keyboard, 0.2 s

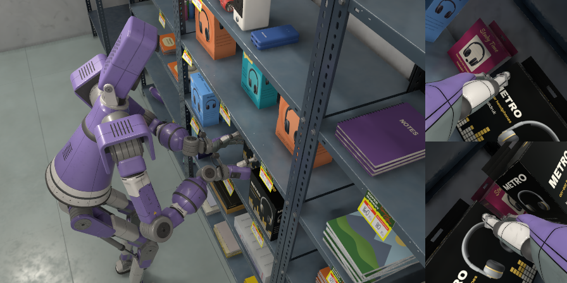R 159 1339 1235, 49 17 85, 85 13 -52, 34, tips 68 88 87, 32 132 108, 6 140 115, -21 133 109. L 124 1337 1294, 90 15 -41, -39 -16 -91, 33, tips 69 -88 86, 32 -132 108, 6 -140 115, -21 -133 109. Base. Camera 1467, 0 71 71, 100 0 0

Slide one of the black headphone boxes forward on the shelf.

R> f3 s1 x15 index 0 -2 0 middle 0 2 -1 ring 0 -2 0 L> a1 f3 w1 x15
